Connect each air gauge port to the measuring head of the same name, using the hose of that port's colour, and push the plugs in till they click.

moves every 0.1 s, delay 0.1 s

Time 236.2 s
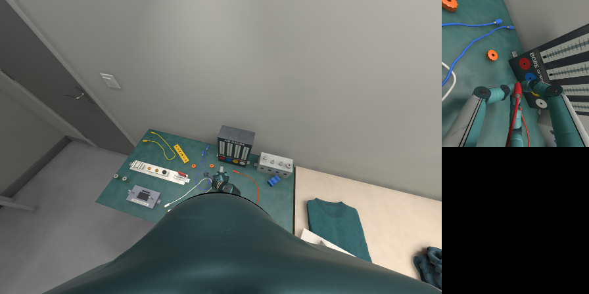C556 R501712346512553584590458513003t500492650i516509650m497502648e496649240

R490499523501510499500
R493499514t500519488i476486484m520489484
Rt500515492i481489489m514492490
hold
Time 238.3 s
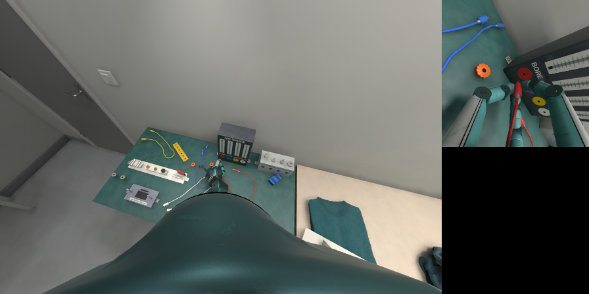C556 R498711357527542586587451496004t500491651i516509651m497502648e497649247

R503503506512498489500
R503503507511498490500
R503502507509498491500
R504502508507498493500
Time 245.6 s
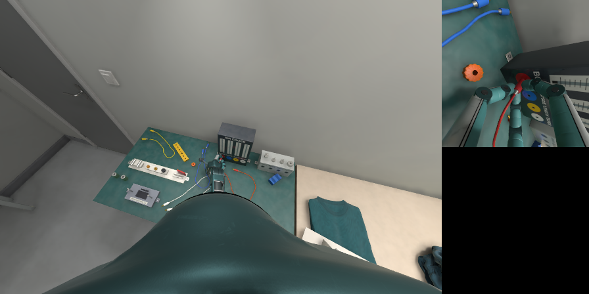C556 R500712364536556575581442505008t500491652i519511651m495503651e497648260

hold
hold
R504505512
R504506511
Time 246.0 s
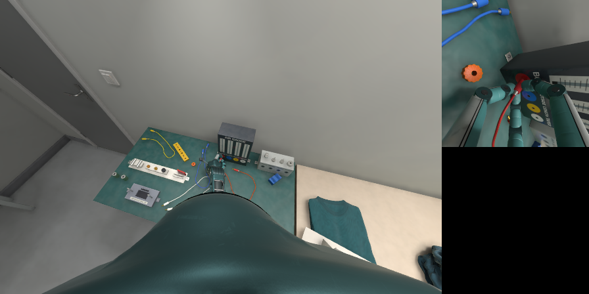C556 R501712365536556575581442505007t500491652i518511650m494503651e497648261

R504506510
R504506511
R505506512
R505506514
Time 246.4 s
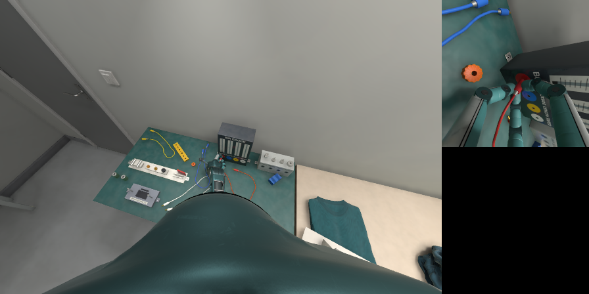C556 R500712364536556575581442505007t500492652i519511650m495503651e497648261

R506506516
R506506518
hold
R505505514
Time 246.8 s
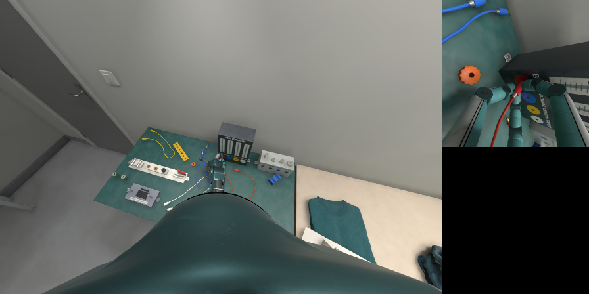C556 R501712366536556575581442505007t500492652i519511650m495503651e497648263

hold
Rt500514491i480488491
hold
hold
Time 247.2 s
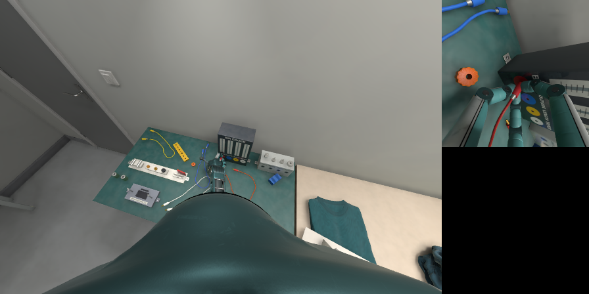C556 R501712366536556575581442504004t500494651i516509649m495503651e497648263

R504505512
R505505514
hold
hold
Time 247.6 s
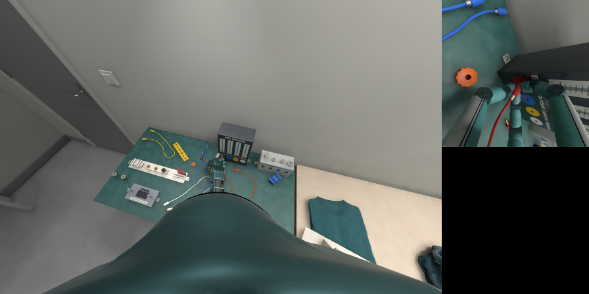C556 R501712367536555575581442504004t500493651i515509648m494503652e497648264

R505505516
R506505518
hold
hold
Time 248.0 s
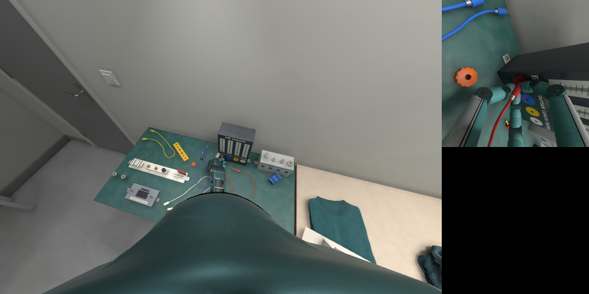C556 R502712368536555575581441504004t500492652i515509648m495503651e497648265

R504505514t500513493i485492494m516491489
R503505510t500505498i495497499m506497497
R502504507t500500499i500500501m499500500
R502504505t500499499i501500500m499501500
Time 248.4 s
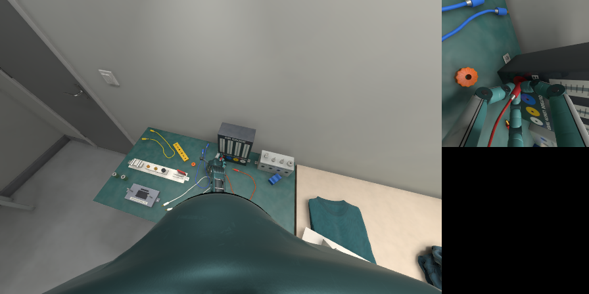C556 R501712366536555575581442504006t500491653i516509648m494503652e497648263

R502504504t500499499i501501500m499501499
R501504502t500499499i503501501m499501499
R501504500498501503500t500494499i507504502m494504499
R500503497500500506500t500490499i511506504m489506500
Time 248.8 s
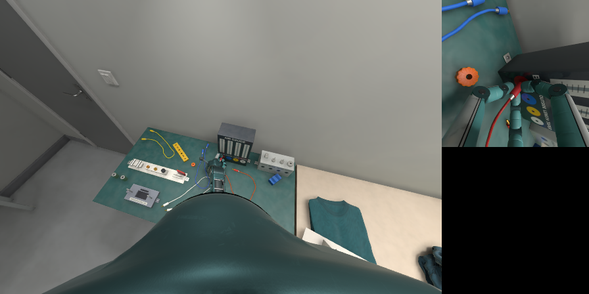C556 R501712365536556575582442504011t500488652i517510648m492505651e497648261

R499502495501500507500t500492500i513508505m491505501
R498500494501500507500t500496501i512507505
R497498493501500507500i511506504
R497497492502500507500
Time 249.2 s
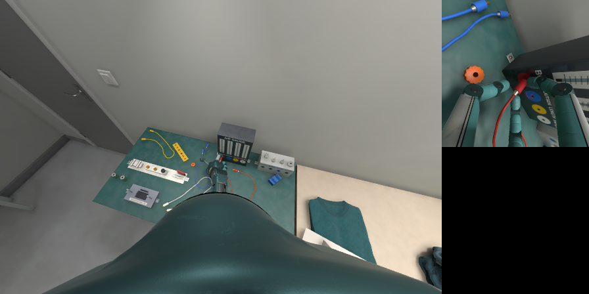C556 R500713362531558575586449504032t500479652i528516652m483510652e497648257

R498498493502500507500i505503501
R498499494502500506500i498499499
R499499498501500504500i493496498
Ri492495498
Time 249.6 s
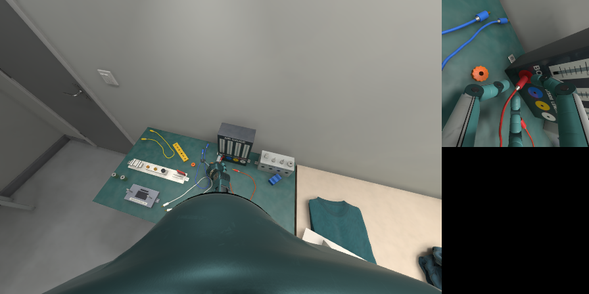C556 R499712359525558577591459502037t500479652i534519654m482510652e498649253

Ri493496499
Ri494497500
R500500499i495497500
Rt500503500i499499500m501499500
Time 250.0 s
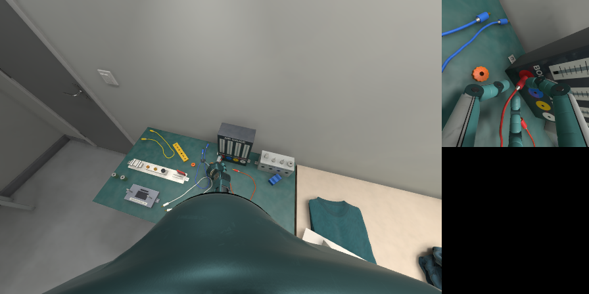C556 R499712359524559577591459502030t500479652i525514652m482510652e498649253

R500499500t500505500i496497500m503498500
R501498501t500505500i496498500
Rt500505500i496498500m504498500
Rt500505500i496497500m504498500
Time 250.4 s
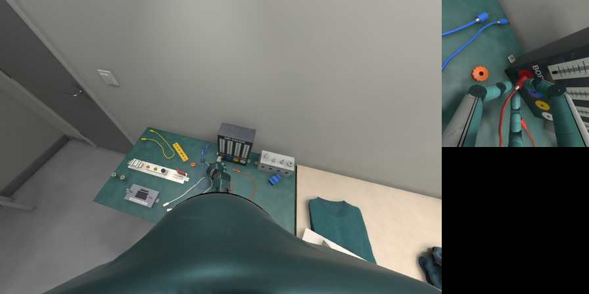C556 R499711359524559577591459502022t500484652i521512652m485509652e498649253

Rt500505500i496498500
Rt500505500i496497500m504498500
Rt500505500i495497500m504498500
Rt500501500i499500500m504498500
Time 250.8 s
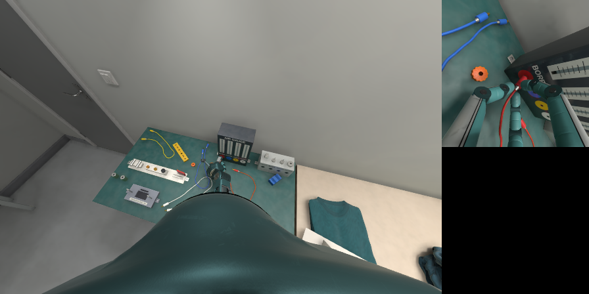C556 R499711359524559577591459502013t500489653i517510653m488507652e498649253

Rt500499499m504498500
Rm504498500
Rm504498500
Rt500505498i494496497m505497497
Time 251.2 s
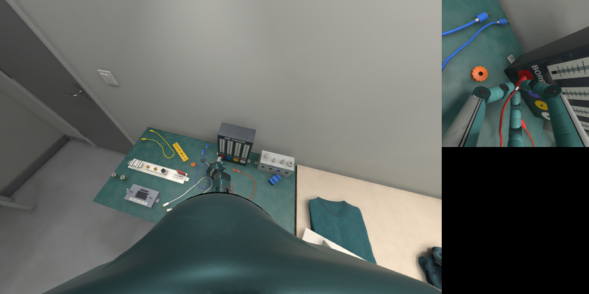C556 R499711359524559577591459502010t500488652i517510653m493504653e498649253

Rt500515493i481489490m517490488
Rt500522487i472484481m525485478
Rt500518490i476486485m522487483
Rt500520488i474485482m525486480
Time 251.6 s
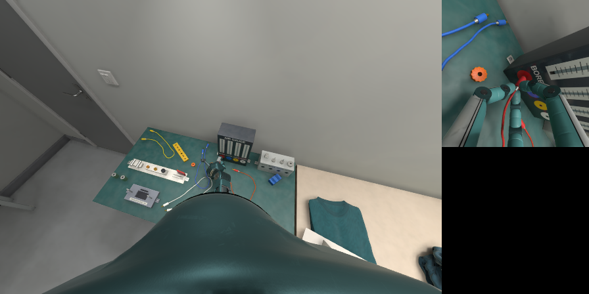C556 R499711360524558578591459502005t500491652i515508652m494503652e498649253

Rt500522486i472484480m527484477
Rt500523485i471483479m528484475
Rt500524484i470483477m529483473
hold
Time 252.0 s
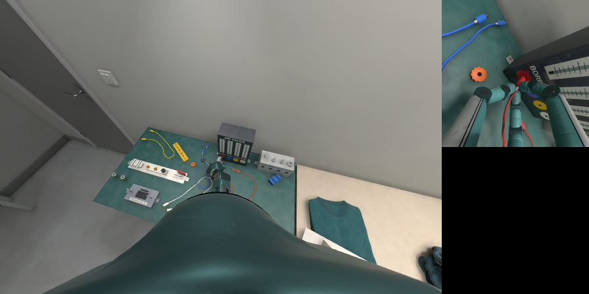C556 R499710360525557578591459502004t500491651i514508651m494503652e498649253

R500504501
R501505503
R501505505
R502505507
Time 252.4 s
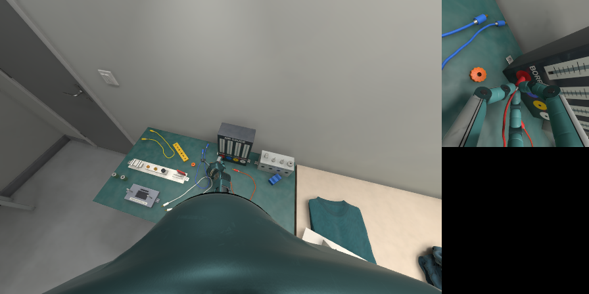C556 R499710360524557578591459502004t500491651i514508651m494503652e498649254

R503505509
R503506511
R503506511
R503505511
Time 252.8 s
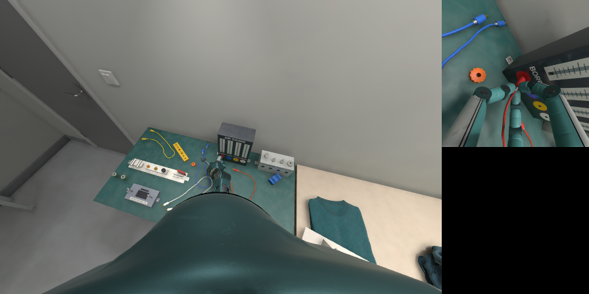C556 R500711362524557578591459502004t500491651i513508650m494503652e498649256

hold
hold
hold
R501504506i471483479m529483474
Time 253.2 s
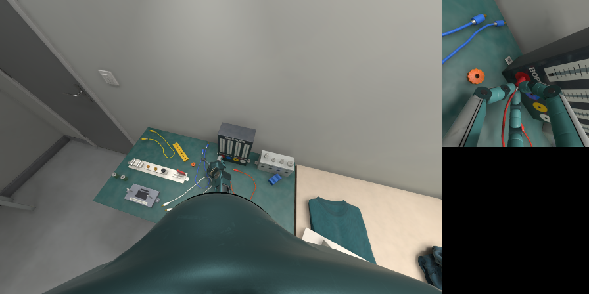C556 R500711362524557578591459502004t500491652i514508650m494503652e498649256

R501504504t500517489i477487486m522488482
R501504502t500500496i492495496m503498494
R500504501t500488500i505503501m488507500
R500503500t500486501i507504502m485509501
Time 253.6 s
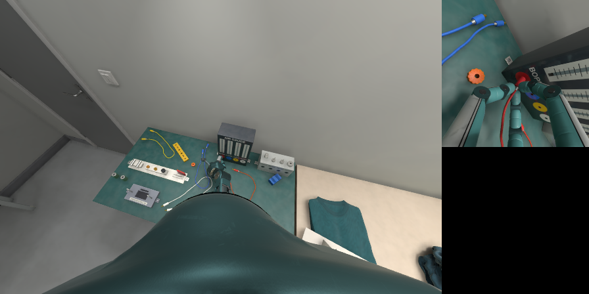C556 R499711361524557578591459502005t500490651i514508650m494504651e498649255

R499500498t500487502i509505503m485509502
R498491494t500495501m493504501
R497482490i502501501
R496475487i499500500
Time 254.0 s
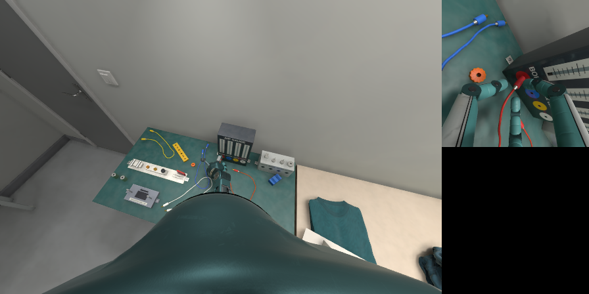C556 R499709359524559577591459502033t500475652i521512653m479512652e498649252

R496474488m501499501
R497483493
hold
hold
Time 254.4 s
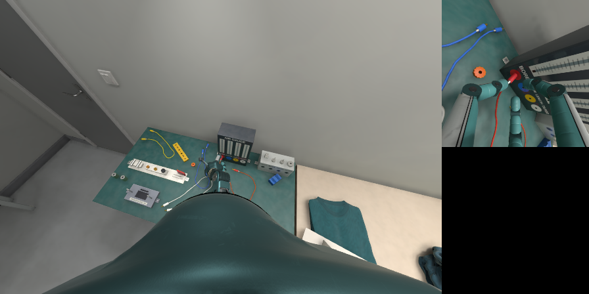C556 R497700355524559577591459502031t500476652i521512653m479512653e497649246

hold
R513501493500498500500t500502500i497499500m503498500
R527503486498496501500t500502499i496498498m504498498
R537504480497494501500t500511496i486492493m514492493
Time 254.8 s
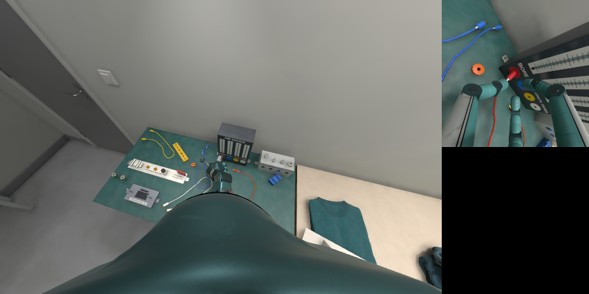C556 R501701353523559577591460504028t500477652i519511652m481511653e497649245

R542504478496491501500t500503500i498499500m501499500
R545504477494489501500t500506498i492495497m509495496
R545504477493488500500t500497502i505503503m495503503
R545505477493487500500
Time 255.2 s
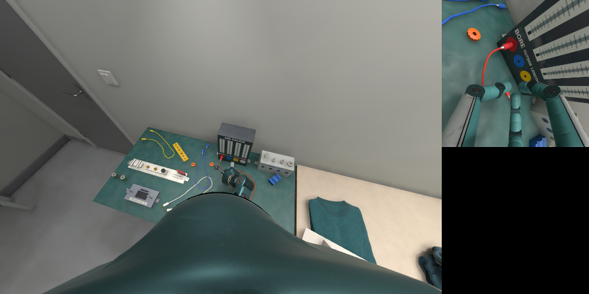C556 R518702343510565576590462520011t500484650i511507649m489506649e497649245

R545506477493486500500t500497502i506503503
R546507477492487500500
R546509477492488499500
R543512479493489499500
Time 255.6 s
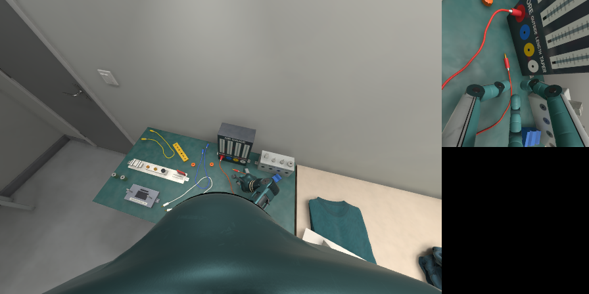C556 R537705333495572570584466541022t500480652i517510652m484509652e506648253

R538514481494491499500
R530514485496494499500
R521511489498497499500
R511506494
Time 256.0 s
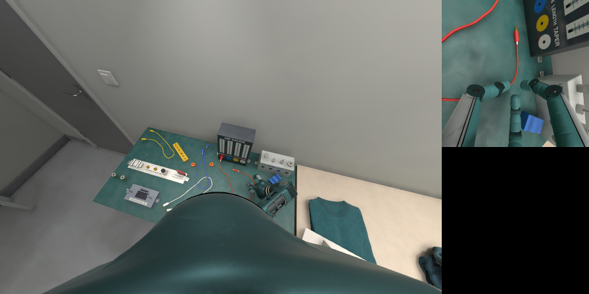C556 R551711325488575564579468553022t500480652i517510652m484509652e519645260

R503502498499500499500
hold
hold
R498509507499502499500
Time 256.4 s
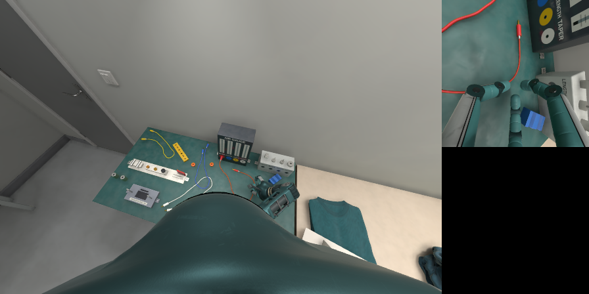C556 R553712324488576564578468553022t500480652i517510652m484509652e521644261

R497518514499504499500
R497520512499504500500
R499517506499504500500t500502500i498499500m502499500
R499510502t500505500i496498500m504498500
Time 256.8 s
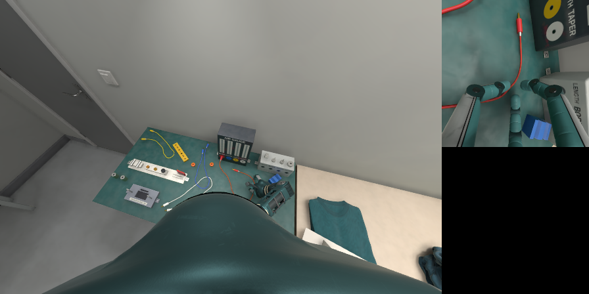C556 R552719328491577563580468550022t500481652i517510652m484509652e522643263

R499505500
Rt500505500i496498500m504498500
R500502500t500504500i496498500m504498500
Rt500504500i496498500m504498500
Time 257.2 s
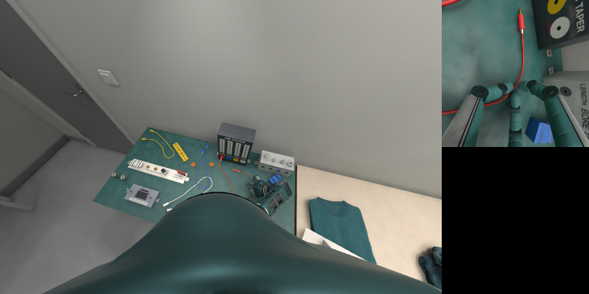C556 R552721328492577563581468549011t500487652i513507653m488507652e523643264

R501502501t500504500i496497500m504498500
Rt500504501i495497500m504498500
R500501500t500503501i495497500m504498500
Rt500504500i495497499m504498500
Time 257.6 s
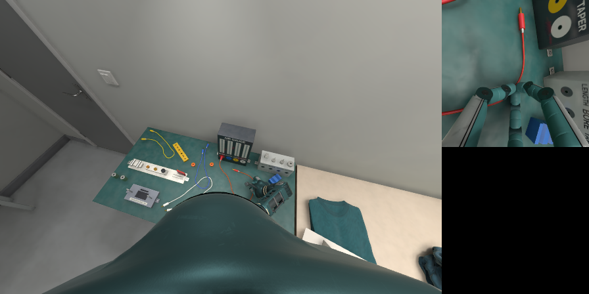C556 R552721328492577563581468549001t500492652i508505653m492505653e523643264

R500501500t500503499i495497498m504498498
R500500500t500507497i491495495m509495495
Rt500510495i487492492m513493492
hold
hold
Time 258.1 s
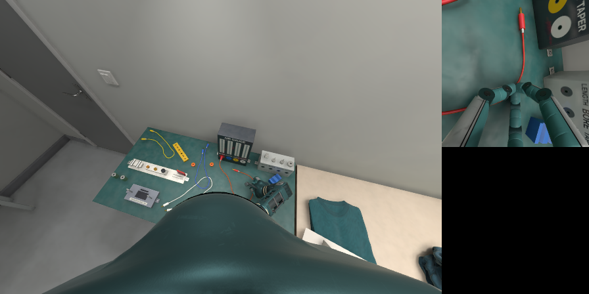C556 R552721328492577563581468549000t500494653i507504653m493504653e523643264

Rt500510495i487493492
Rt500506496i491495494m509495494
R500500501t500498498i499499497m501499497
Rt500492499i506503499m494503499
Rt500492500i507504500m493504500
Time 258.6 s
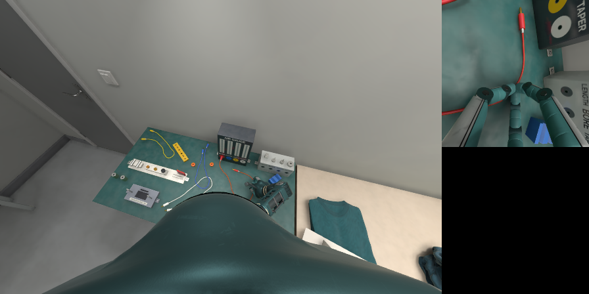C556 R552721328492577563581468549000t500492652i507504652m493504652e523643264

hold
Rt500495501
Rt500495502
Rt500495502
R500502499t500495502
R499503499
